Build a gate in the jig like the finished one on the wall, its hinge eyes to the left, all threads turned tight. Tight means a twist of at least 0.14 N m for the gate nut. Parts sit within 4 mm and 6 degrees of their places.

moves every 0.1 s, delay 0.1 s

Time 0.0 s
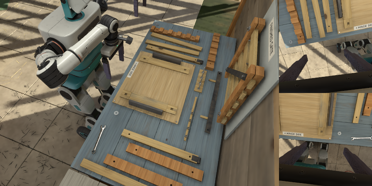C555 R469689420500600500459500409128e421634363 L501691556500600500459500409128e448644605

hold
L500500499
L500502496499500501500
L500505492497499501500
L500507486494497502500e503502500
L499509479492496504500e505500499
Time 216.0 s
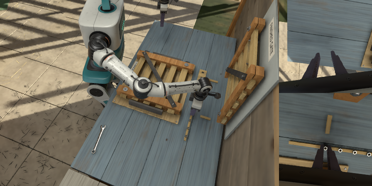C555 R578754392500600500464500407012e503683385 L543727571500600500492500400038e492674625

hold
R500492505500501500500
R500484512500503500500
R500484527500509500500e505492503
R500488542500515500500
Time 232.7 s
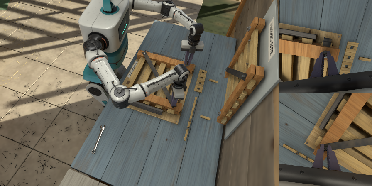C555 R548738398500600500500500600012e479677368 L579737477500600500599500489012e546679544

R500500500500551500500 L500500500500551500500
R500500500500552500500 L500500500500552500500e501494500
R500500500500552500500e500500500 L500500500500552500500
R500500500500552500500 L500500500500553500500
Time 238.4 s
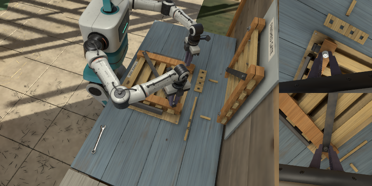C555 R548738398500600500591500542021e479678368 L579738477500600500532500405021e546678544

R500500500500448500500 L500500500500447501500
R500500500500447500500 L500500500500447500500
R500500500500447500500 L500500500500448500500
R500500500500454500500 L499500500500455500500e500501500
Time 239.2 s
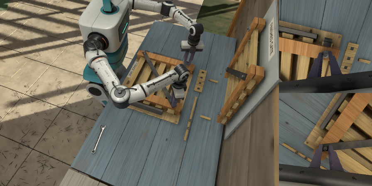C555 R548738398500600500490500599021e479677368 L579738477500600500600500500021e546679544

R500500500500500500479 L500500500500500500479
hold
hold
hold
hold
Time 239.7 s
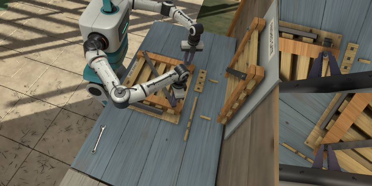C555 R548738398500600500490500599012e479677368 L579738477500600500600500500012e546679544

hold
R500500500500507500500 L500500500500507500500
R500500500500527500500e499496499 L500500500500527500500
R500500500500544500500 L500500500500545500500
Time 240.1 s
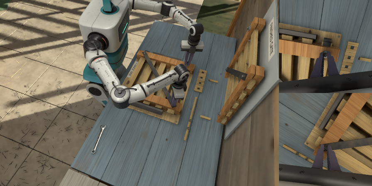C555 R548738398500600500500500600012e479677368 L579738477500600500599500489012e546679544

R500500500500551500500 L500500500500551500500
R500500500500553500500 L500500500500552500500e500494502
R500500500500552500500 L500500500500552500500
R500500499500552500500 L500500500500552499500
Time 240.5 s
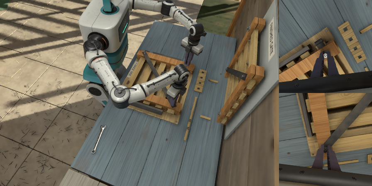C555 R548738398500600500570500571012e479677368 L579738477500600500563500423012e546678544

R500500499500553500500 L500500500500553499500
R500500500499553500500 L500500500500553500500
R499500500499552501500 L501500500500552500500e500496501
R499500500500552501500 L501500500500552499500
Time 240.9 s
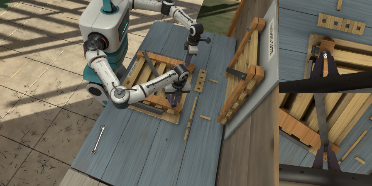C555 R548738398501600500600499499012e479678368 L579738477499600500488500401012e546678544

R499500499500552500500e500500500 L500500500500552499500
R499500499500552501500 L500500499500552499500
R499500500500553501500 L500500499500553500500
R499500500500553501500e501500500 L500500500500553500500e499496501
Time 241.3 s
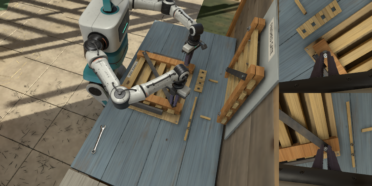C555 R548738398500600500569500427012e479679368 L579738477500600500420500440012e546676544

R499500500501552500500 L500500500499552499500
R499500500501552500500 L500500499499552499500
R499500500500553501500 L500500499500553500500
R499500500500553501500e502500501 L500500499500553500500
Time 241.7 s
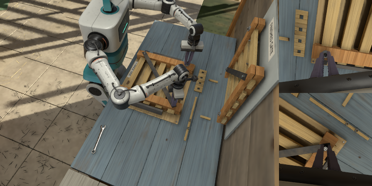C555 R548738398501600500495500400012e479680368 L579738477500600500401500516012e546675544

R499500501501552500500 L500500500499552500500e501496501
R499500501501552500500 L500500500499552500500
R499500501501552501500 L500500499499553500500
R499500501501552501500e501500501 L500500499499553500500
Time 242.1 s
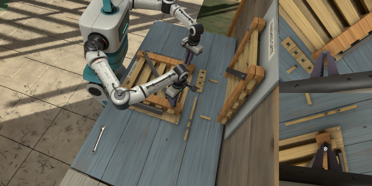C555 R548738398501600499424500435012e479681368 L579738477500600500443500582012e546674544

R499500501500553500500 L500500499499552499500
R500500501500553500500 L500500500499552499500
R500500501501552500500 L500500500500552500500
R500500501501545500500 L500500500500546500500e500498501
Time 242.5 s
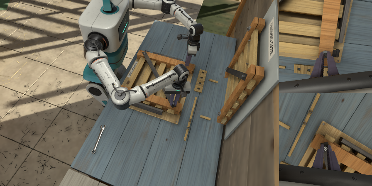C555 R548738398500600499400500510012e480681368 L579738477500600500520500598012e546674544

R500500501500526500500 L500500499499526500500
L500500500
L500500500500501500500
hold
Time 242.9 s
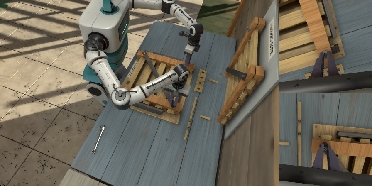C555 R548738398500600499409500541012e480683369 L579738477500600500551500586012e546674544

hold
R500500500501500500510 L500500500499500500510
R500500500501500500509 L500500500499500500509
hold
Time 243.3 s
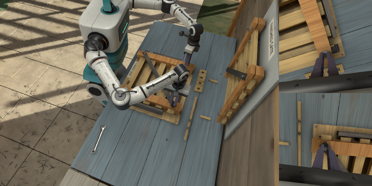C555 R548738398500600500409500541012e480683369 L579738477500600500551500586012e546674544

hold
R500500500500493500500e499497499 L500500500500493500500
R500500500500473500500 L500501500500473500500
R500500500500456500500 L500501500500455501500
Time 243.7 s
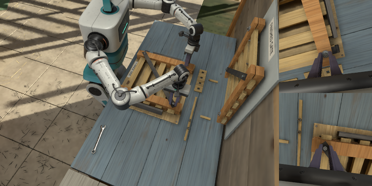C555 R548738398500600500405500532021e480682369 L579738477500600499542500591021e546674545

R500500500500449500500 L500500500500449501500e500500499
R500500500500448500500 L500500500501448500500
R500500500500448500500 L500499500501447500500
R500500499499447500500e500495499 L500500500500447500500e500500500
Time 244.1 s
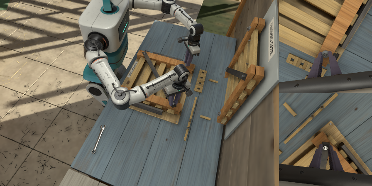C555 R548738398500600500410500456021e479681368 L579738477500600500466500594021e546674544

R500500499499447500500 L500500500500448500500
R500500500500448500500 L500500500500448500500
R500500500500448500500 L500500500500448500500
R500500500500448500500 L500500500500448500500e500499501
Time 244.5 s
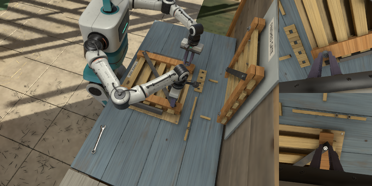C555 R548738398500600500469500405021e479680368 L579738477500600500409500541021e546675544

R500500500500447500500 L500500500500447500500
R500500500500447500500e501496500 L500500500500447500500
R500500500499448500500 L500500500500448501500
R500500500499448500500 L500500500500448501500
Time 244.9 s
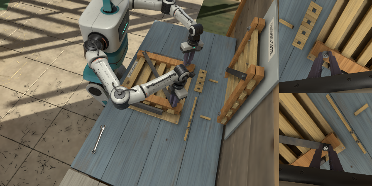C555 R548738398500600500548500412021e479679368 L579738477500600500407500462021e546676544

R500500500500448500500 L500500500500447500500
R500500500500448500500 L500500500500447500500e500500501
R500500500500447500500e499496499 L500500500500448500500
R500500500500447500500 L500500500500448500500
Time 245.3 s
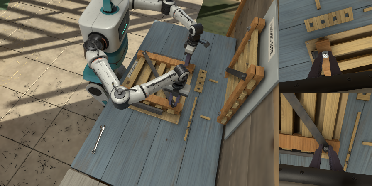C555 R548738398500600500596500473021e479679368 L579738477500600500464500407021e546677544

R500500500499448500500 L500501500500448501500
R500500500499448500500 L500500500500448501500
R500500500500447500500 L500499500500447500500e500501500
R500500500500447500500 L499500500500447500500
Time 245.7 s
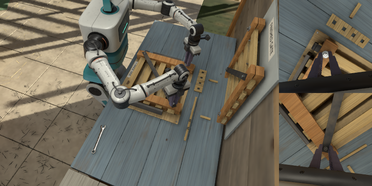C555 R548738398500600500586500551021e479678368 L579738477500600500542500409021e546678544

R500500500500448500500e499495499 L500500500500448500500
R500500500500448500500 L500500500500448500500
R500500500500448500500 L500500500500448500500
R500500500500454500500 L500501500500454500500e500501500
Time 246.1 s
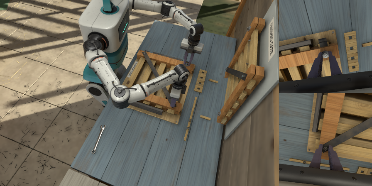C555 R548738398500600500523500597021e479677368 L579738477500600500594500467021e546679544

R500500500500474500500 L500500500500474500500
hold
hold
R500500500500500500479 L500500500500500500479
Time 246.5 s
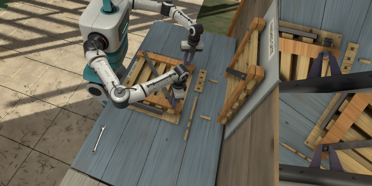C555 R548738398500600500490500599021e479677368 L579738477500600500600500499021e546679544

hold
hold
hold
hold
hold
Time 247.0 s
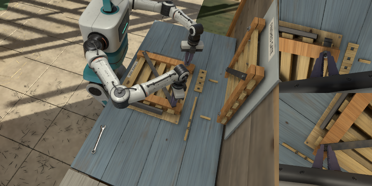C555 R548738398500600500490500599012e479677368 L579738477500600500600500500012e546679544

R500500500500501500500 L500500500500501500500
R500500500500516500500 L500500500500516500500
R500500500500537500500 L500500500500537500500
R500500500500549500500 L500500500500549500500
